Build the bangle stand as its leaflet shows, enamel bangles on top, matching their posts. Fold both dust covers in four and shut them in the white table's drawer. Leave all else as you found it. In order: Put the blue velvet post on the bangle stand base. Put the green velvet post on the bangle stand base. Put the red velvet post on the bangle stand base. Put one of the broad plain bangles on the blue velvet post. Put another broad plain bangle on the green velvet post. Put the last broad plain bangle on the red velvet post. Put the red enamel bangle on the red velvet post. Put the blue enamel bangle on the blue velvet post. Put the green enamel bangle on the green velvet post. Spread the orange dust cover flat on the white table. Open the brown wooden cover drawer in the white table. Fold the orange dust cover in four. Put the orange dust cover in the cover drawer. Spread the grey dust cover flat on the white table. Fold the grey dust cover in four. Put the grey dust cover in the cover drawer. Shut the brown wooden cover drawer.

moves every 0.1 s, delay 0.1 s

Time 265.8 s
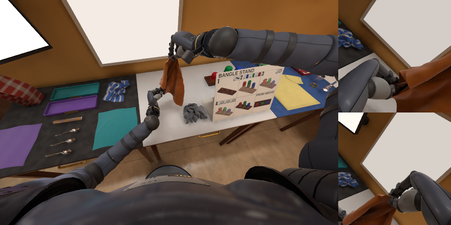C558 R503570364469587538445451567000t516539626i522552626m506553627r488547622l473549609e609539303 L489619363564517575576501434000t513454623i522450626m503453626r488453622l472451609e420627257 E497558

R502499499499502499500 L483485492496507505500
R502500499499502499500 L484484492496507505500
R501500500499501499500 L485483493496508506500e463479511
R501499500498501499500 L485482494496508506500
R501499500498501499500 L486482495495508506500t507464477
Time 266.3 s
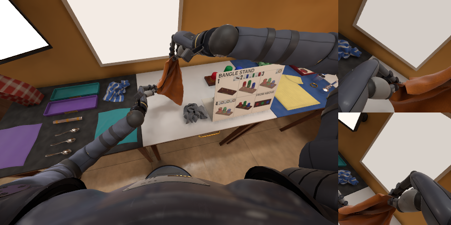C558 R504570364471589536446454570000t516539626i522552626m506553627r488547622l473549609e608537303 L480610358572529563565503424000t513453623i522449626m503452626r488453622l472451609e401617261 E497558

R502500499499501499500 L487481494495508506500
R502500499499501499500 L488480494495508506500
R502500499499502499500m499483491 L488479495495507506500
R502500500499502499500 L489479495496507506500
R502499500498501499500 L490479495496508506500e476467510
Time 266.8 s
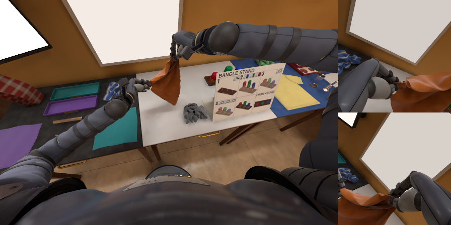C558 R505570364474590535447456573000t515539626i522552626m503553627r488547622l473549609e608536303 L474599355576543550554503416000t513452623i522449626m502452626r488453622l472451609e387602266 E497558

R502499499498501499500 L490479496495508506500e477466509
R501500499499501499500 L489479496495507505500e481468507
R502500499499501499500 L490478497496507505500e483469506
R502500499499502499500 L491479497496508506500
R502499500499502499500 L492480498495507507500
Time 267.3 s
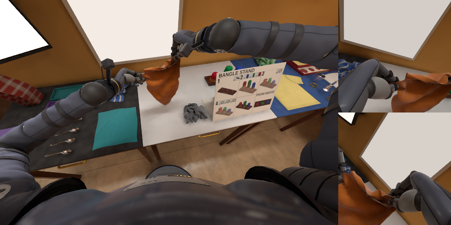C558 R507570364477591533448459575000t515539626i522552626m503553627r488547622l473549609e608535303 L468588352576555534541501409000t514452622i522448626m502452626r488453622l472451609e376584270 E497558

R501499500499501499500 L493482499496506509500
R502500500498501499500 L494485500496505510500
R502500499498501499500 L496487500496505511500
R502499499499501499500 L497486499497505511500
R502500499499502499500 L496486499497505511500
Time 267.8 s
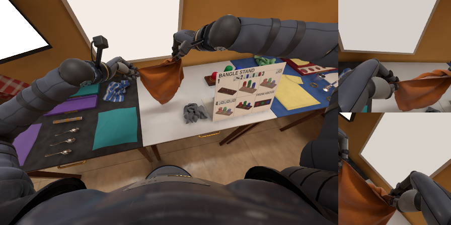C558 R507570363479593531449462577000t515539626i522553626m503553627r488547622l473549609e607534303 L465580351567570523531501405000t514451622i522448626m502452626r488453622l472451609e375574276 E497558

R502500500499502499500 L496487500496505512500
R502500500499501499500 L496487500496505512500
R502500500499501499500 L497487500497504510500
R502500500499501499500 L497489500497503509500
R502500500499501499500 L497492500498503507500
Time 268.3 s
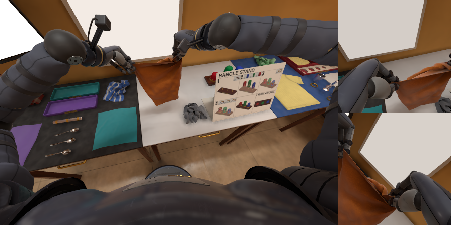C558 R508570363481594529450465579000t516539626i522553626m503553627r488547622l473549609e607533304 L463573351552585512522500402000t514451622i522447626m502452626r488453622l472451609e378566284 E497558

L497495500499502505500
R503500501 L498497500
hold
hold
R502500501500501499500
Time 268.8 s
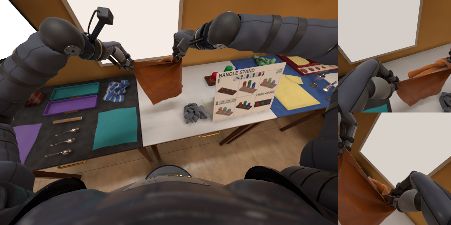C558 R508570363481594529450465580000t516539626i522553626m503553627r488547622l473549609e607533304 L463572351549586510521500402000t514451622i522447626m502452626r488453622l472451609e379565286 E497558

hold
hold
hold
R503500501
hold
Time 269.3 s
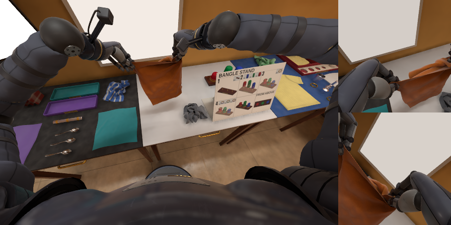C558 R508570363482594529451466580000t516539626i522553626m503553627r488547622l473549609e606532304 L463572351549586510521500402000t514451622i522447626m503452626r488453622l472451609e379565286 E497558

hold
hold
hold
hold
hold
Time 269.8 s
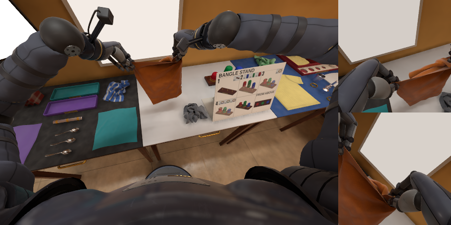C558 R508570363482594529451466580000t516539626i522553626m503553627r488547622l473549609e606532304 L463572351549586510521500402000t514451622i522447626m503452626r488453622l472451609e379565286 E497558

hold
hold
hold
hold
hold
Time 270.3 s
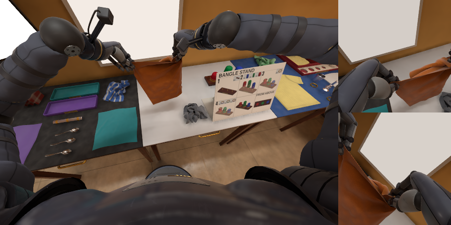C558 R508570363482594529451466580000t516539626i522553626m503553627r488547622l473549609e606532304 L463572351549586510521500402000t514451622i522447627m503452626r488453622l472451609e379565286 E497558

hold
hold
hold
hold
hold
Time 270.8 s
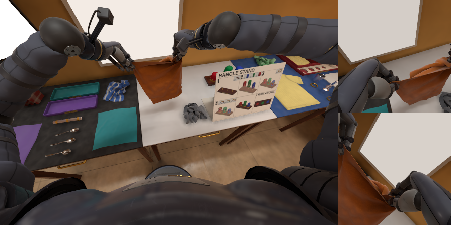C558 R508570363482594529451466580000t516539626i522553626m503553627r488547622l473549609e606532304 L463572351549586510520500402000t514452622i522447627m503453625r488453622l472451609e379565286 E497558

hold
hold
hold
hold
hold
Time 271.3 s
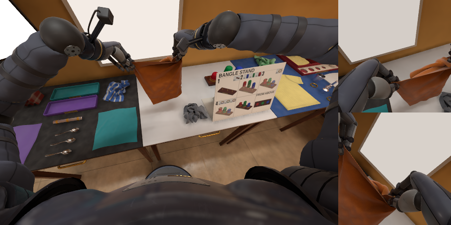C558 R508570363482594529451466580000t516539626i522553626m503553627r488547622l473549609e606532304 L463572351549587510520500402000t515452623i522447627m503453625r488453622l472451609e379565286 E497558

Lt506465477
hold
hold
hold
hold
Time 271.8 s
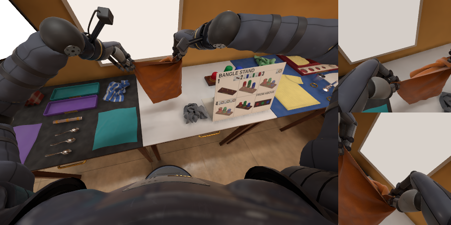C558 R508570363482594529451466580000t516539626i522553626m503553627r488547622l473549609e606532304 L463572351549587510521500402000t515452623i522446627m504456624r488453622l472451609e379565286 E497558

hold
hold
hold
hold
hold
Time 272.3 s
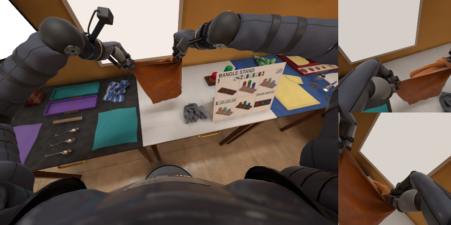C558 R508570363482594529451466580000t516539626i522553626m503553627r488547622l473549609e606532304 L463572351549587510521500402000t516453623i522446627m504457623r488453622l472451609e379565286 E497558

hold
hold
hold
hold
hold
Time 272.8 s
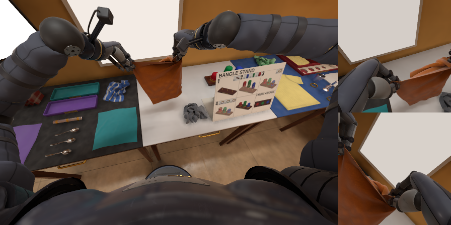C558 R508570363482594529451466580000t516539626i522553626m503553627r488547622l473549609e606532304 L463572351549586510521500402000t516451623i523445627m504459622r488453622l472451609e379565286 E497558

hold
R499500500
R496500500
R495500499
R495500499
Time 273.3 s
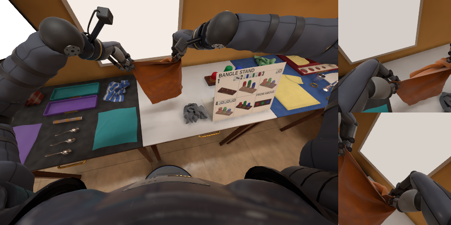C558 R507570363482594529451466580000t516539626i522553626m503553627r488547622l473549609e605532305 L462572351549586510521500402000t515451622i522445627m504460622r488453622l472451609e379565285 E497558

R496500499
hold
hold
hold
hold
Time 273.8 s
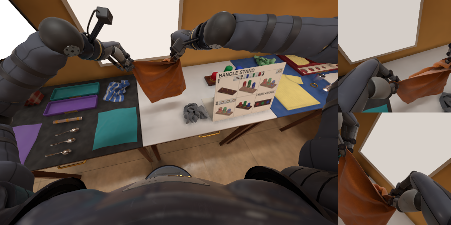C558 R505570362482594529451466580000t516539626i522553626m503553627r488547622l473549609e604532306 L462572351549586511521500402000t515450622i523445627m505460621r488453622l472451609e379565285 E497558

hold
hold
hold
hold
hold
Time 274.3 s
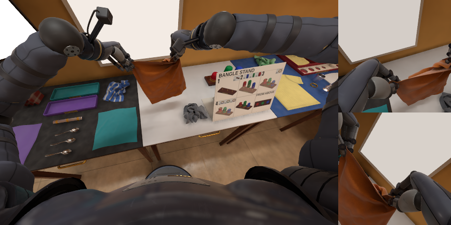C558 R505570362482594529451466580000t516539626i522553626m503553627r488547622l473549609e604532305 L462572351549586511521500402000t515450622i523445627m505460621r488453622l472451609e379565285 E497558

hold
hold
hold
hold
hold
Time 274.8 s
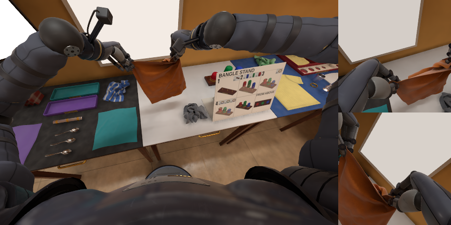C558 R506570362482594529451466580000t516539626i522553626m503553627r488547622l473549609e604532305 L462572351549586511521500402000t515450622i523445627m505460621r488453622l472451609e379565285 E497558

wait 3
Rt506545473m503484491
Rt504534482i497482492m502491494r499505500l498505501
Rt501508495i499503499m501507498r499516501l497515501
Rt499485499i499517499m501518499r500521501l499521500
Rt499479500i499519500m501517500r500520500l501521499
Rt499477501i499518499m501515500r501511499l502513499
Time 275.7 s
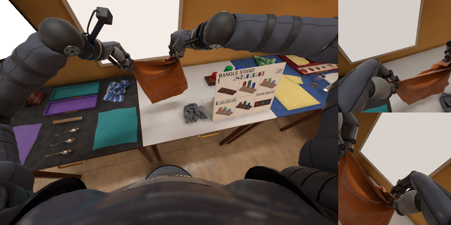C558 R506570362482594529451466580028t515526625i521569626m504569626r487570623l472572610e604532305 L462572351549586511521500402000t515450622i523445627m505460621r488453622l472451609e379565285 E497558

Rt500490500i499507499m501506499r500506499
Rt500498500m500502500
Ri500499500r500501500
Rt500501500
hold
